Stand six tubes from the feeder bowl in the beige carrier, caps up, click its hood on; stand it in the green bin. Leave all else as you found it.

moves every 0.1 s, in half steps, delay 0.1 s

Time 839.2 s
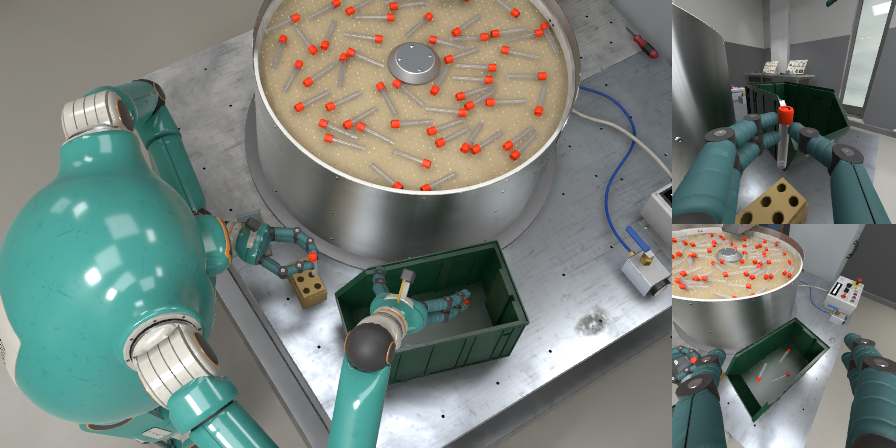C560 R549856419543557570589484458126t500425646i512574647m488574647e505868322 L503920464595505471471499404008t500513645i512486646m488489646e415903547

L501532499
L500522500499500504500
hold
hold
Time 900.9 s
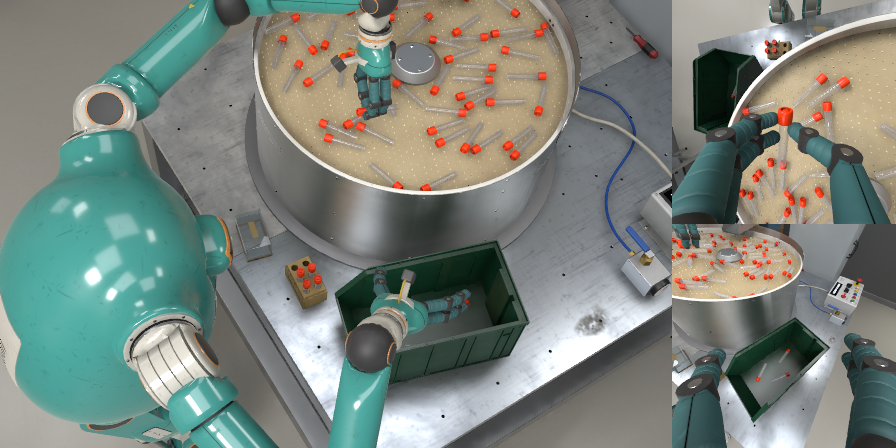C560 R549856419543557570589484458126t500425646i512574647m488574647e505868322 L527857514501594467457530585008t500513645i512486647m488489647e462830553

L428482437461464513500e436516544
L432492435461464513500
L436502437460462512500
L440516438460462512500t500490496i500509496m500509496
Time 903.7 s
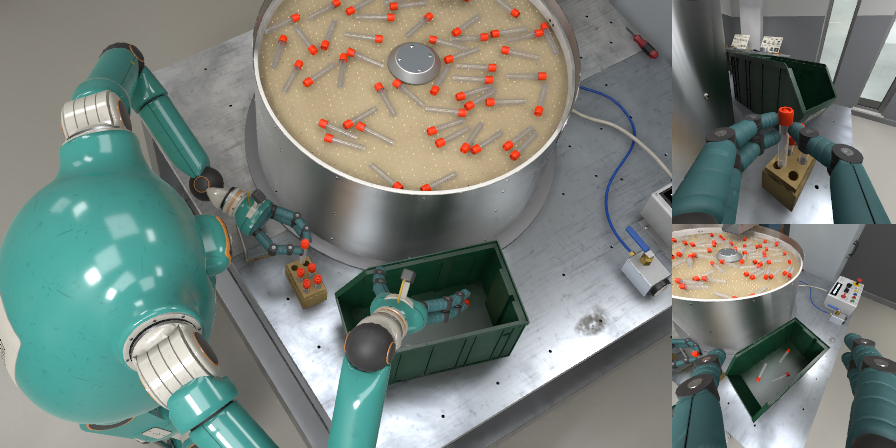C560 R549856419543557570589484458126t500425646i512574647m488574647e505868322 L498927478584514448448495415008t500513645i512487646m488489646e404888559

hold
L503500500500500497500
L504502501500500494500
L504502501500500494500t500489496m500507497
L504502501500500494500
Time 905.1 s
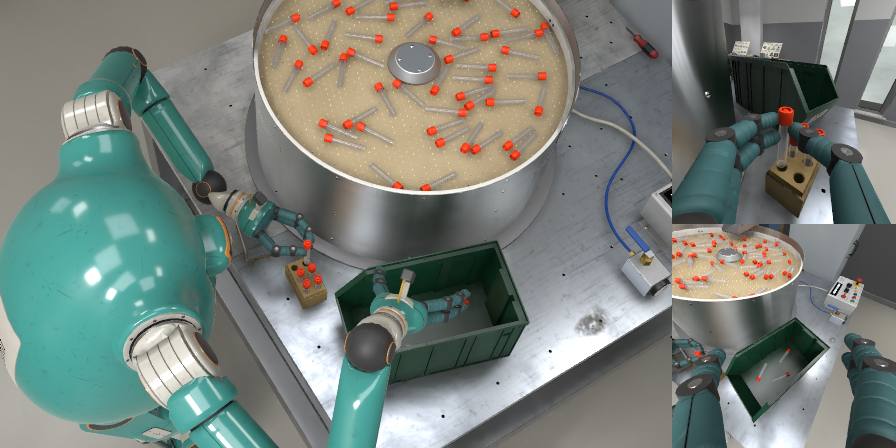C560 R549856419543557570589484458126t500425646i512574647m488574647e505868322 L500929479585510448448497415008t500513646i512487646m488489646e405890558

L500504500
L500504500
L500506500
L500506500
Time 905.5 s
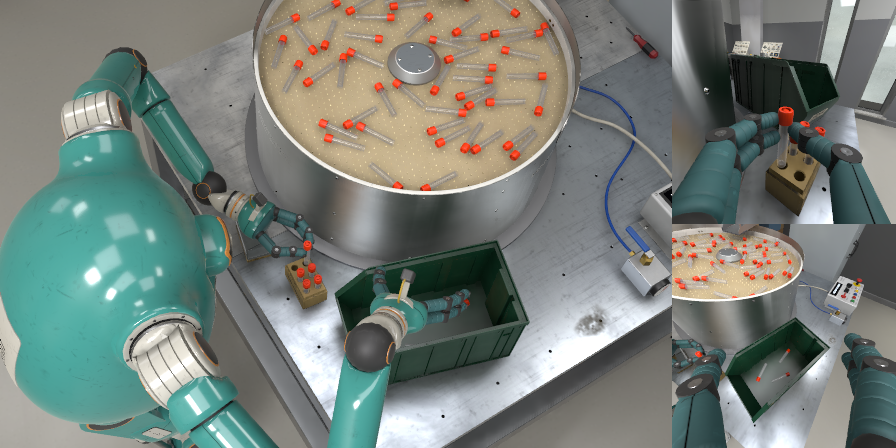C560 R549856419543557570589484458126t500425646i512574647m488574647e505868322 L500930479585510448448497415008t500513646i512487646m488489646e406890558

L500506500
L500508500
L500512500
L500512500499500499500
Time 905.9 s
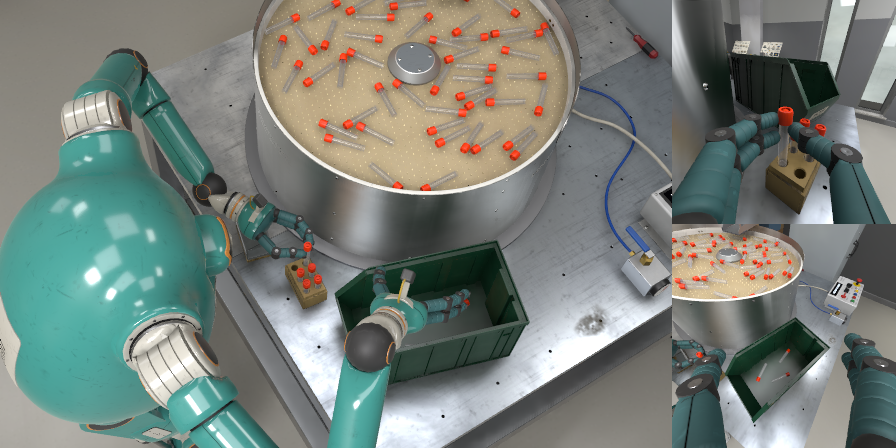C560 R549856419543557570589484458126t500425646i512574647m488574647e505868322 L500932479585510448448497415008t500513646i512487646m488489646e406891557

L499512501
L499512501499500499500
L500512500
L500512500
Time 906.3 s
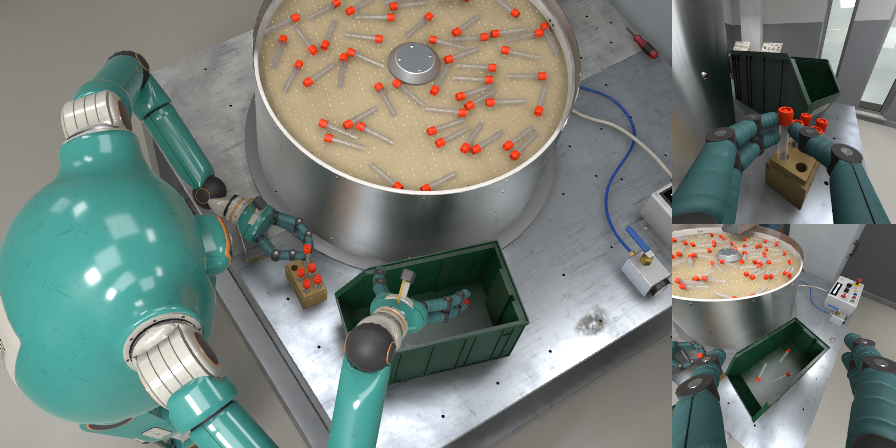C560 R549856419543557570589484458126t500425646i512574647m488574647e505868322 L500934479585508448448497415008t500513646i512487646m488489646e407892557

L500510500
L500510500
L500512500
L500512500
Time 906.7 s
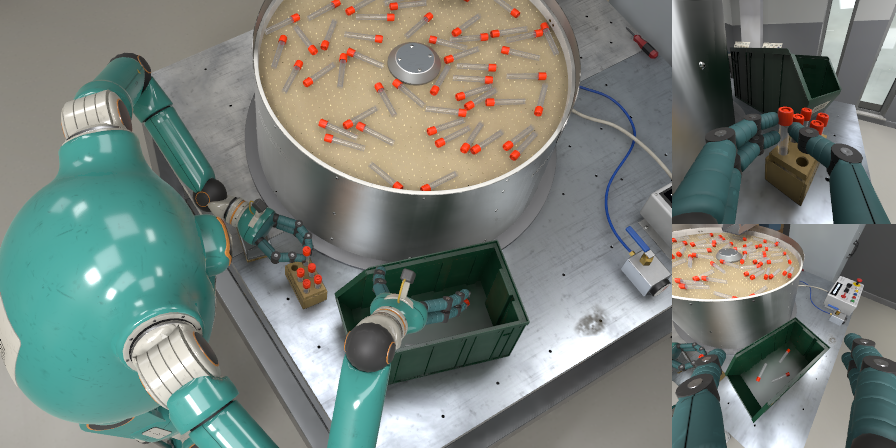C560 R549856419543557570589484458126t500425646i512574647m488574647e505868322 L500936479585508448448496415008t500513646i512487646m488489646e407893556

L500510500
hold
hold
hold
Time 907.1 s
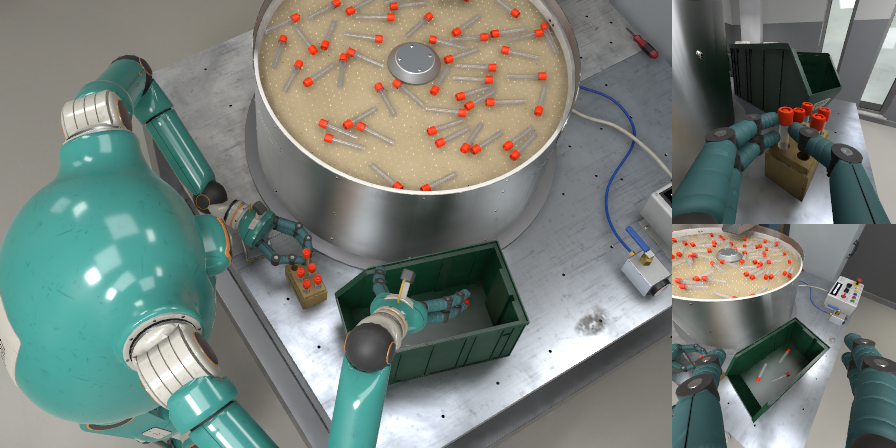C560 R549856419543557570589484458126t500425646i512574647m488574647e505868322 L500938479585508448448496415008t500513646i512487646m488489646e408893556

Lt500494498i500504499m500504499
Lt500499500i500501500m500501500
Lt500502500i500498500m500498500
Lt500503500i500497500m500497500
Lt500504499i500496499m500496499
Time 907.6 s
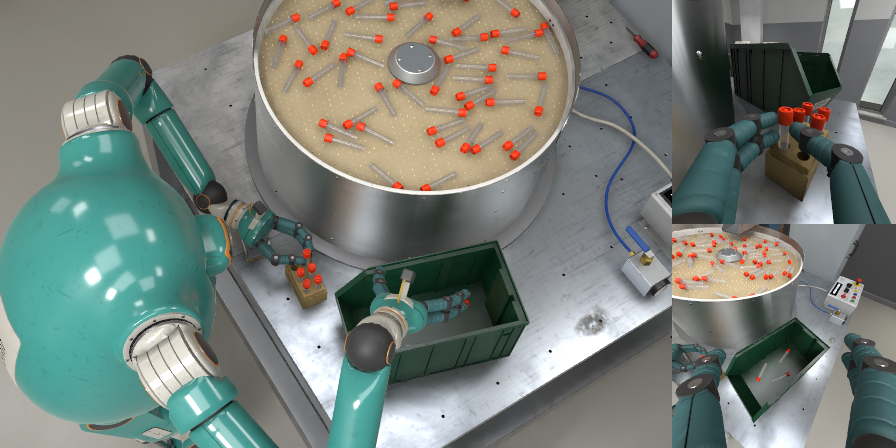C560 R549856419543557570589484458126t500425646i512574647m488574647e505868322 L500938479585508448448496415012t500515646i512485647m488487647e408893556

Lt500506500i500495500m500494500
Lt500504500i500497500
hold
hold
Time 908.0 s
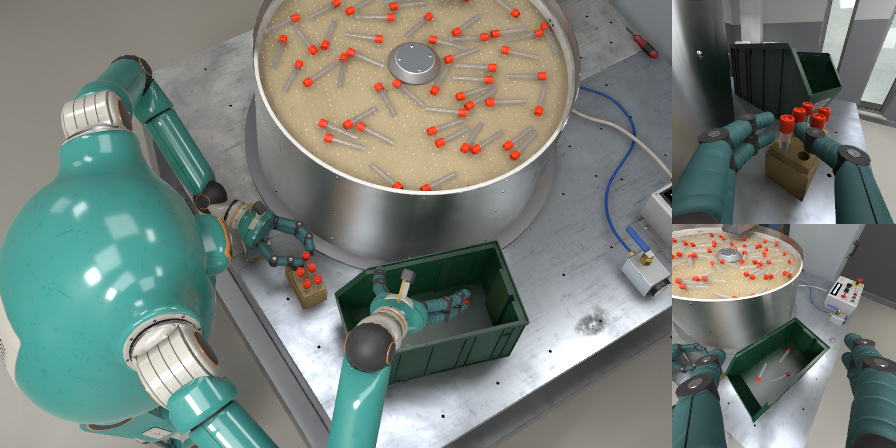C560 R549856419543557570589484458126t500425646i512574647m488574647e505868322 L500938479585508448448496415021t500520646i512481646m488482647e408893556

hold
L499498501
L494494503
L488480508
L481460512
L477446514501506499500
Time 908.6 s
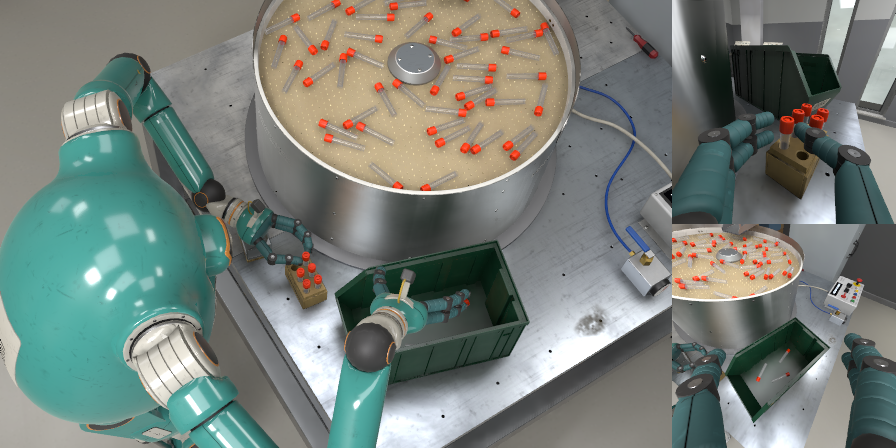C560 R549856419543557570589484458126t500425646i512574647m488574647e505868322 L498935480585508448448497415021t500520646i512481646m488481647e405890558

L477442514505514494500
L478438512509526490500
L474440511513536485500
L469436513519542482500
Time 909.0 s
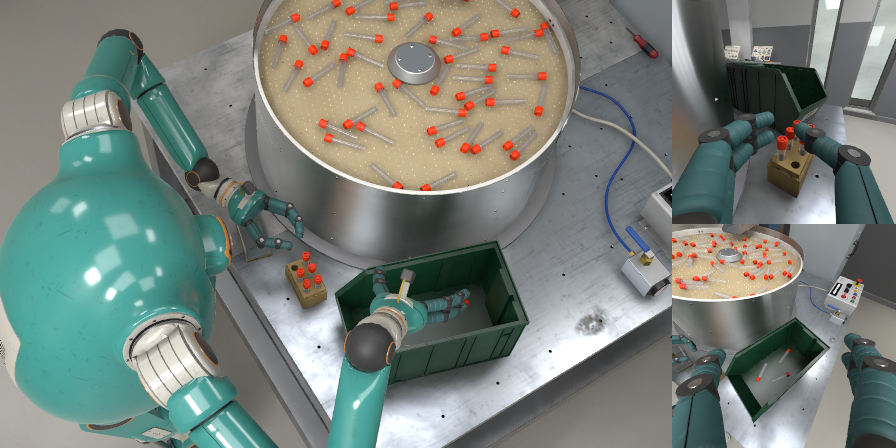C560 R549856419543557570589484458126t500425646i512574647m488574647e505868322 L492922482577507437437504423021t500520646i512481646m488481647e407874566

L462426515523544483500
L459418522529544483500
L458412529532542483500
L459410536533540484500
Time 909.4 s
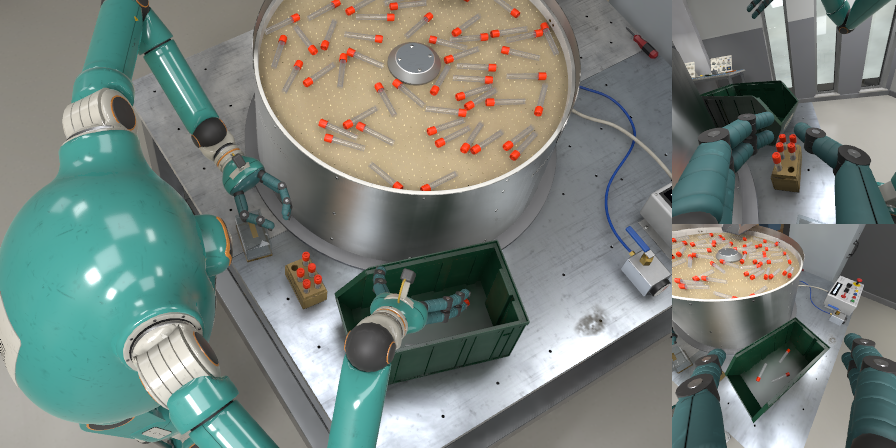C560 R549856419543557570589484458126t500425646i512574647m488574647e505868322 L485908485558512420420523445021t500520646i512481646m488481647e409854571

L464410543535538486500
L471414552538534485500
L480418563540532488500
L489424574543532488500
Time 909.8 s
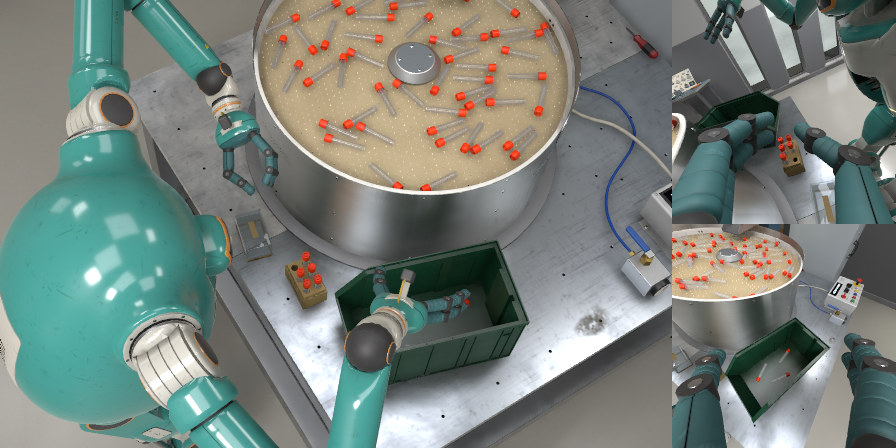C560 R549856419543557570589484458126t500425646i512574647m488574647e505868322 L476887496536532412413545481021t500520646i512481646m488481647e396824568

L501430582545530489500
L513438587546526491500
L524446592546524491500
L536456595548524492500
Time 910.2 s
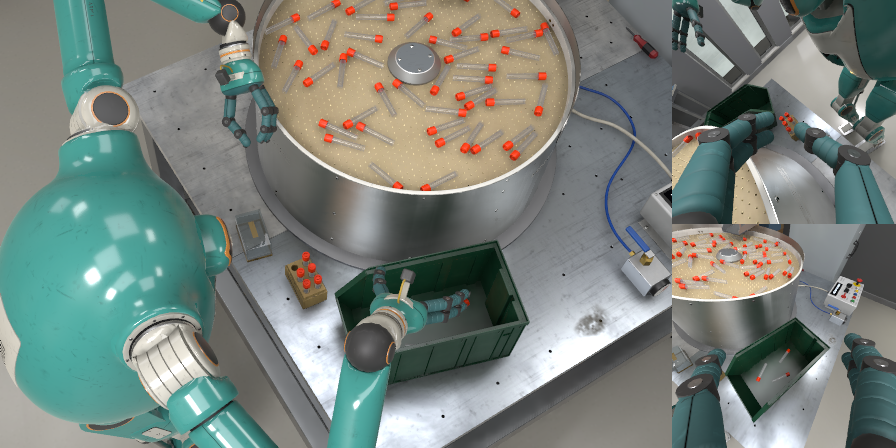C560 R549856419543557570589484458126t500425646i512574647m488574647e505868322 L476873514522559422416552515021t500520646i512481646m488481647e392818566

L546466595549524493500
L554476592551522495500
L561486588551518497500
L565496580551516500500e582496504
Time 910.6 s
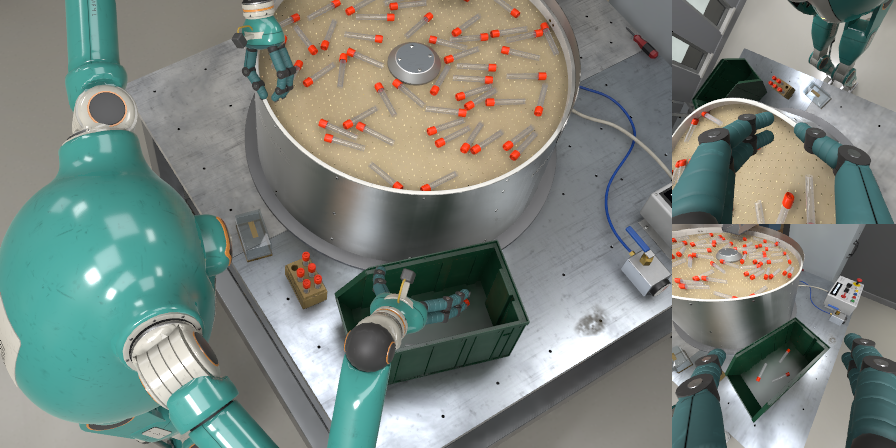C560 R549856419543557570589484458126t500425646i512574647m488574647e505868322 L484868533515580442422546543021t500520646i512481646m488481647e401819568

L566508570552516502500
L562516556552516502500
L555528544553514504500
L541534529548512506500
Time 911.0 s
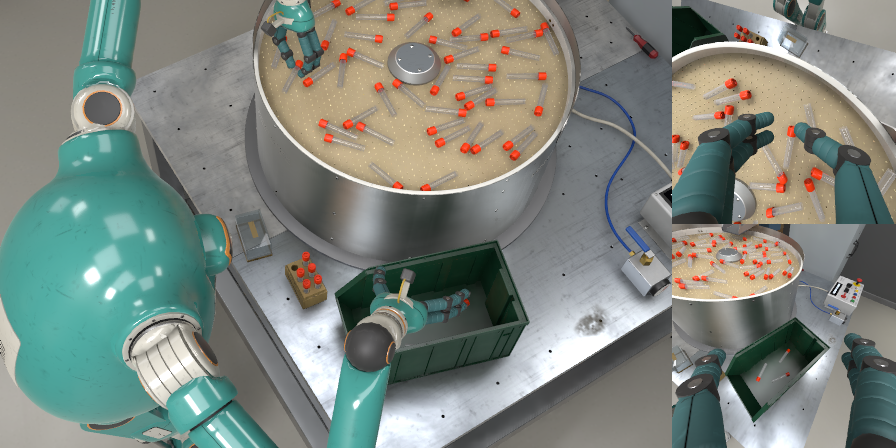C560 R549856419543557570589485458126t500425646i512574647m488574647e504868322 L498870550509597479428521567021t500520646i512481646m488481647e421818568

L528542514540510507500
L514542505526506504500
L507534501511502502500
L500524500
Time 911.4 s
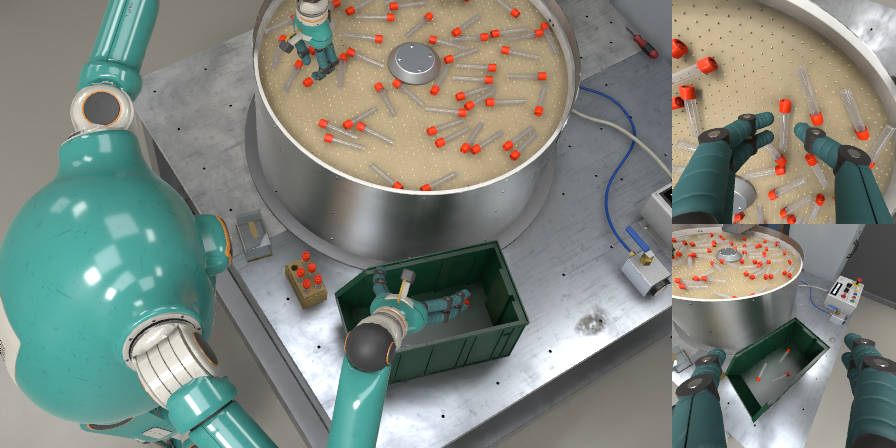C560 R549856419543557570589485458126t500425646i512574647m488574647e505868322 L503877554504600502432501573021t500520646i512481646m488481647e427819567

hold
hold
L501500499
hold
L503504500
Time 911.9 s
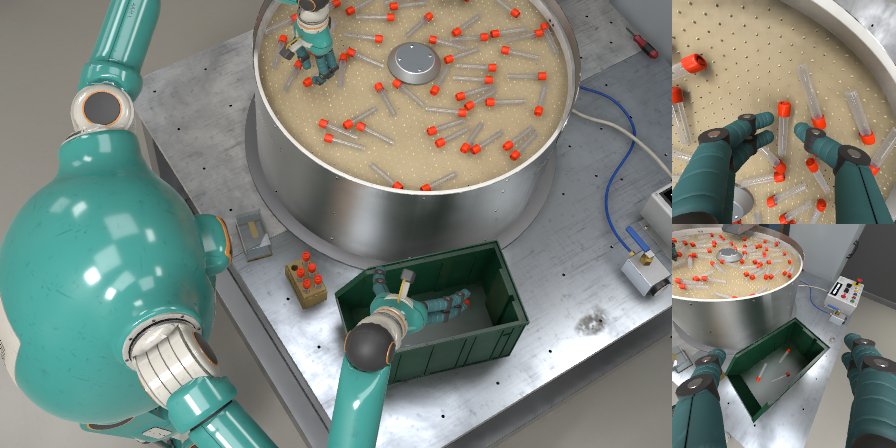C560 R549856419543557570589484458126t500425646i512574647m488574647e504868322 L503880554504600503432500573021t500520646i512481646m488481647e428820567

L503508500500502500500
L503510500
L500510500
L500510500
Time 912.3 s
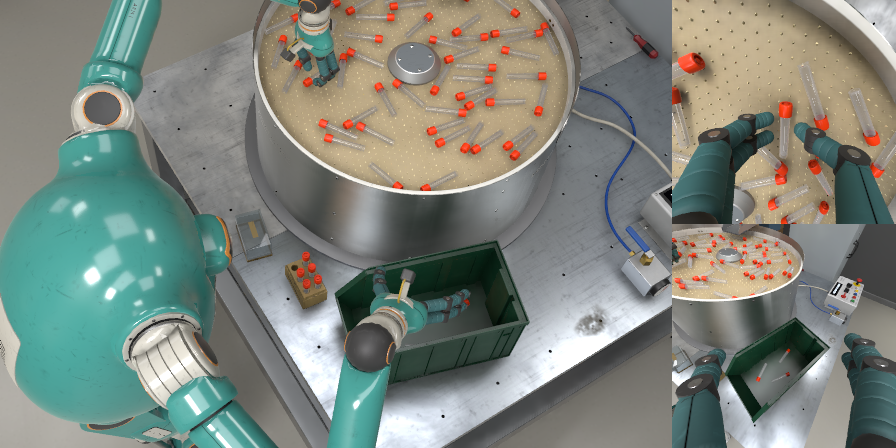C560 R549856419543557570589484458126t500425646i512574647m488574647e504868322 L504882554504600503432500574021t500520646i512481646m488481647e429821567

L500512500
L500512500
L500510500
L500508500
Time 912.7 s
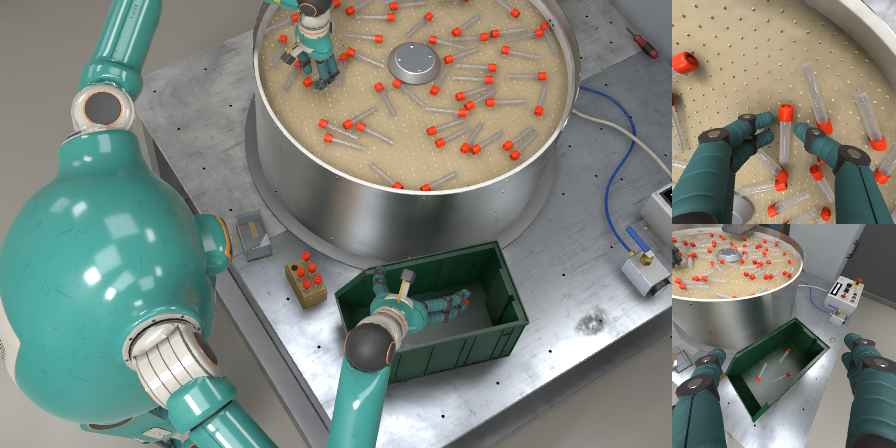C560 R549856419543557570589484458126t500425646i512574647m488574647e504868322 L504884554504600503432500574021t500520646i512481646m488481647e429822567

L500506500
L500504500
L500504500
L500504500
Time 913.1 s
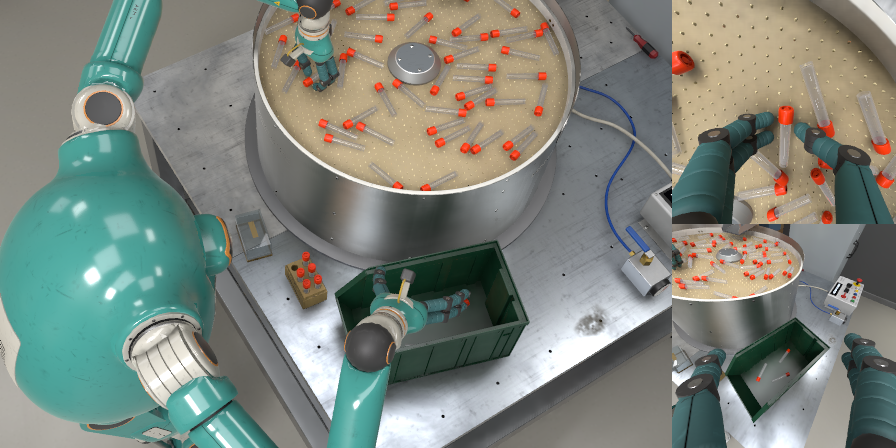C560 R549856419543557570589484458126t500425646i512574647m488574647e504868322 L504886554504600503432500574021t500520646i512481646m488481647e429822568

L500504500
L500500500
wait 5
Lt500496500i500503501m500503500
Lt500494500i500504501m500505500
Li500505500m500505500
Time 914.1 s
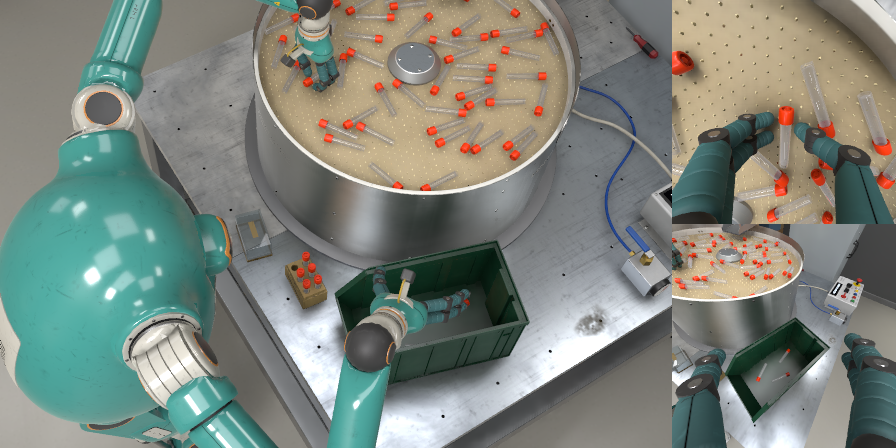C560 R549856419543557570589484458126t500425646i512574647m488574647e504868322 L504886554504600503432500574019t500518646i512482647m488482647e429822567

Lt500494500i500506500m500505500
Lt500494500i500507499m500505500
Lt500494500i500506500m500505500
Lt500497499i500503499m500502500
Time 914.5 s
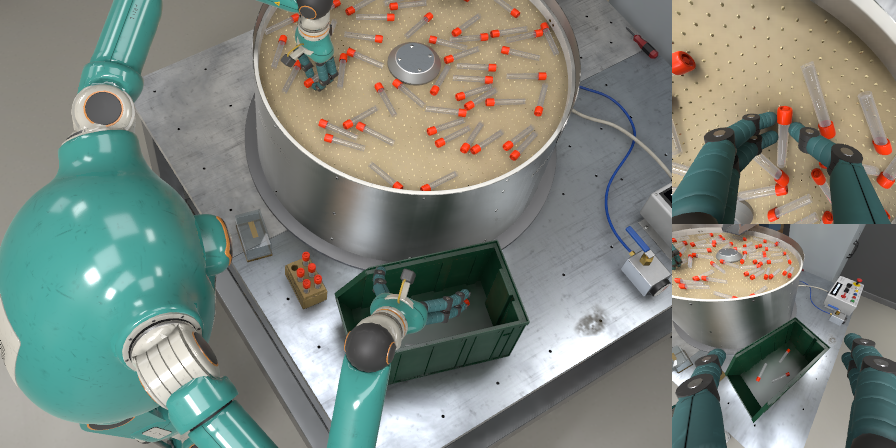C560 R549856419543557570589484458126t500425646i512574647m488574647e504868322 L504885554504600503432500574010t500513646i512485648m488487647e429822567

Lt500494497i500506498m500504498
Lt500490494i500509496m500507496
Lt500488494i500511496m500509496
Lt500488495i500511496
L499494501m500509497
L499486501
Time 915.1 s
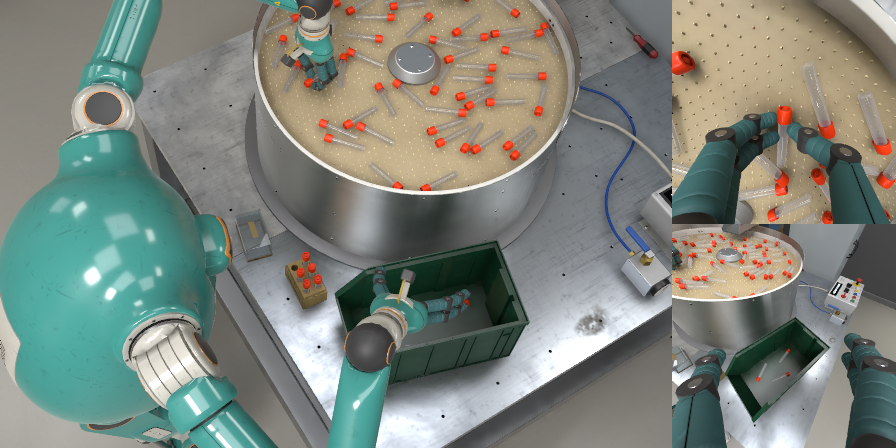C560 R549856419543557570589484458126t500425646i512574647m488574647e504868322 L504885554504600503432500574008t500512645i512486647m488488646e429822568

L500470500
L501458499
L501448499
L500444500
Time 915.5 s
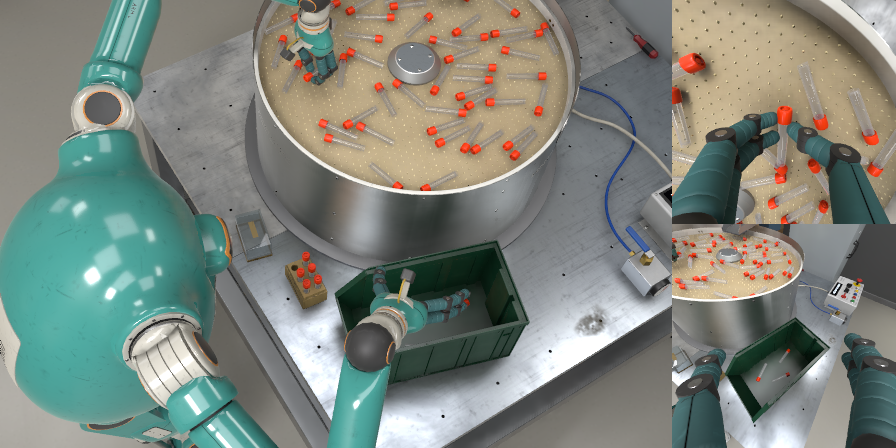C560 R549856419543557570589484458126t500425646i512574647m488574647e504868322 L504878554504600503432500574007t500512646i512486647m488488647e428820567

L500462500
hold
hold
hold
